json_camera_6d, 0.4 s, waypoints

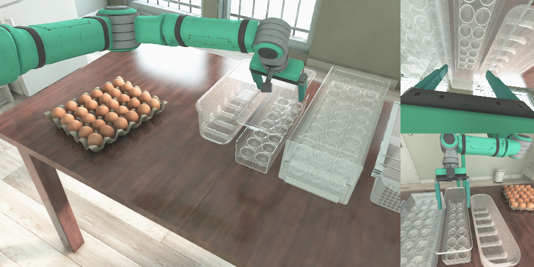R 238 -128 1005, 29 31 91, -86 -33 38, 118. Camera 726, 0 -76 -65
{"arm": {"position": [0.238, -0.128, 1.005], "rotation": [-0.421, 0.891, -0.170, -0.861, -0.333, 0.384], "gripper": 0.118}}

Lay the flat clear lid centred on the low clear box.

{"arm": {"position": [0.238, -0.085, 1.039], "rotation": [-0.425, 0.889, -0.171, -0.858, -0.335, 0.390], "gripper": 0.110}}
